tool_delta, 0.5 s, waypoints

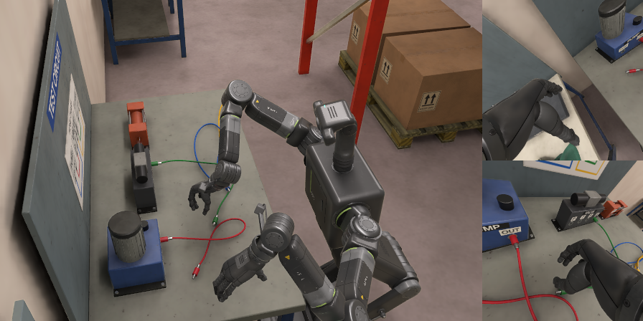R -136 1306 1174, -7 97 -23, -77 10 63, 31, tips 15 24 125, 23 70 126, 6 70 126, -10 40 66, -21 39 60. L 13 1072 708, 12 99 3, 97 -12 22, 96, tips 15 12 123, 21 -106 124, 4 -106 125, -13 -107 122, -28 -104 102. Base. Camera 2264, 1 67 74, 100 -1 0

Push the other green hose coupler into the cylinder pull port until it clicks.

R413488481498496448499t500499500i500500500m500500500l500500500 L501500500500500500500 B500500500
